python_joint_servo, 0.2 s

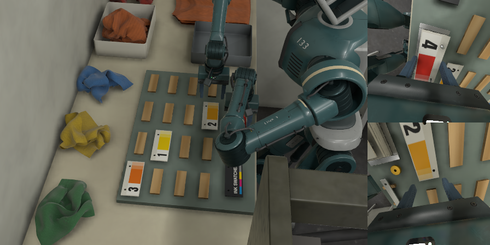R joints 94 33 -120 116 -100 64 -3, 364 -118 66, 0 -1 -100, 100 -4 0, 66. L joints 68 24 -94 126 66 -92 9, 273 41 86, 1 1 -100, 100 -6 1, 57. Torso joints 428. Base. Camera 439 1241 1334, 1 -69 -72, -100 -4 2
right.servo_j([1.634, 0.568, -2.091, 2.022, -1.742, 1.117, -0.051])
right.gripper.move(0.066)
left.servo_j([1.185, 0.417, -1.635, 2.203, 1.152, -1.614, 0.162])
left.gripper.move(0.057)
torso.move(0.428)
base.move(0.000, 0.000, 0.000)

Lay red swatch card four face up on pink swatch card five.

left.servo_j([1.184, 0.414, -1.636, 2.197, 1.153, -1.613, 0.160])
left.gripper.move(0.052)
